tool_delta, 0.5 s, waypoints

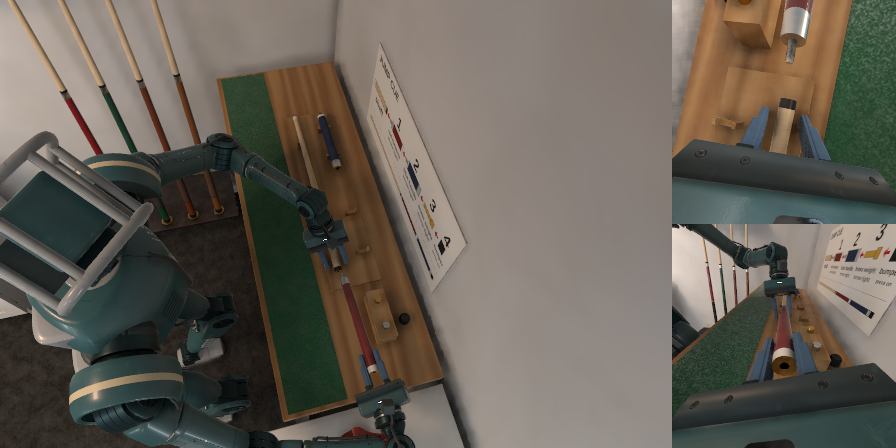R 139 1108 234, -26 12 96, 89 -34 29, 25. L 64 1184 508, 33 87 -37, -94 25 -25, 41. Base. Camera 1217, 5 88 47, 100 -5 0

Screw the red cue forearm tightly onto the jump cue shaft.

R500500500500500500475 L500500500500500500459 B500500500
